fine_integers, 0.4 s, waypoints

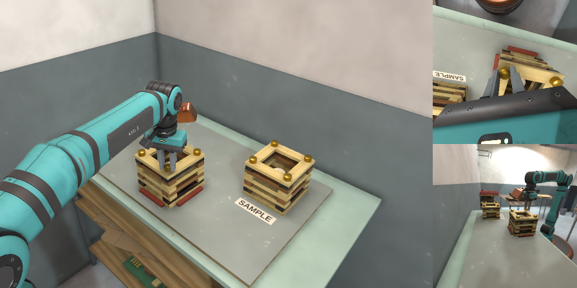R 485 218 171, 0 1 -100, -53 85 0, 23. Base. Camera 43 -439 789, 58 59 -57, 73 -69 2
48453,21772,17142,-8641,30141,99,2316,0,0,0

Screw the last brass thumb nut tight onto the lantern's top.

48551,21964,17011,-8485,30221,23,0,-3,-4,-1
